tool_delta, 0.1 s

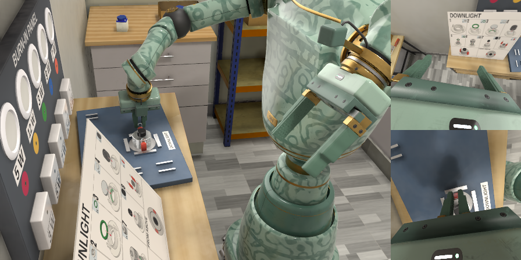R -148 651 952, -7 97 25, 96 0 26, 12. L 149 321 420, -61 74 -27, -12 25 96, 110. Base. Camera 722, 2 58 82, 100 -3 0

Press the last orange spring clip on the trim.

R499500505500500500496 L500500500 B500500500
